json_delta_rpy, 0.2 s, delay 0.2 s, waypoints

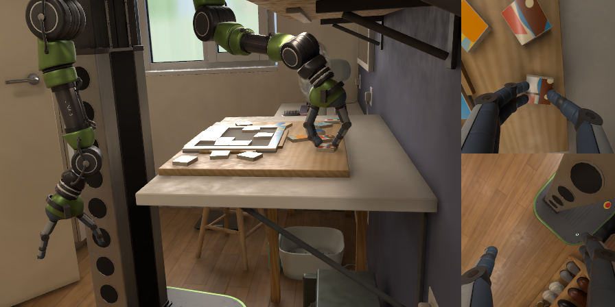R -105 -266 669, -8 11 -99, 67 74 3, 126, tips 0 -75 146, 12 74 147, -12 74 147. L 514 3 904, -1 0 -100, 99 -12 -1, 27, tips 0 23 146, 12 -22 147, -12 -22 147. Base. Camera 669 -1126 1166, -34 91 -25, 94 33 -5

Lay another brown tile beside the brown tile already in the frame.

{"right": {"position": {"x": -0.2, "y": 0.0, "z": -0.1}, "rotation": {"roll": 0.2, "pitch": -0.6, "yaw": -0.2}, "index": {"index_x": 0.0, "index_y": -0.1, "index_z": 0.0}, "middle": {"middle_x": 0.0, "middle_y": -0.1, "middle_z": 0.0}}, "left": {"position": {"x": 0.0, "y": 0.0, "z": 10.0}, "rotation": {"roll": -0.2, "pitch": -0.3, "yaw": 0.0}, "grip": 0.10, "thumb": {"thumb_x": 0.0, "thumb_y": -11.5, "thumb_z": -4.7}, "index": {"index_x": 0.0, "index_y": 8.0, "index_z": -3.0}, "middle": {"middle_x": 0.0, "middle_y": 9.3, "middle_z": -3.1}}, "base": {"forward": -0.4, "left": -0.2, "turn_left": 0.0}}
